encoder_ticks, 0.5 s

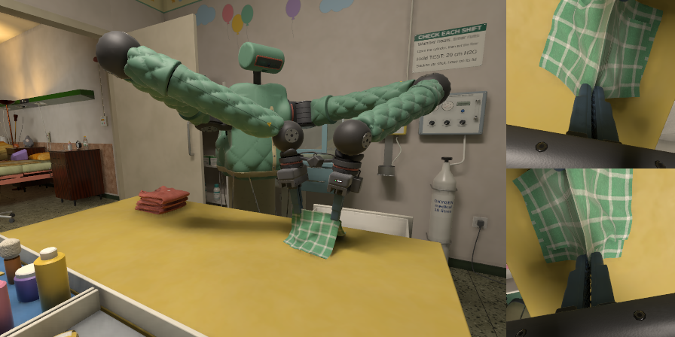R joints 110 30 -122 118 89 -56 39, 666 -28 911, 11 11 -99, 73 -68 0, 4. L joints 99 33 -111 103 102 -69 -67, 738 49 909, -11 -12 -99, -73 69 0, 2. Torso joints 653. Base. Camera 1330 -298 1143, -97 20 -16, 21 98 -2
3298,2391,656,3393,3058,1414,2487,4,3175,2420,791,3224,3211,1261,1281,2,653,0,0,2048

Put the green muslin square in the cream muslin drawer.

3326,2375,689,3390,3109,1387,2474,6,3212,2454,802,3246,3239,1231,1277,0,653,0,0,2048
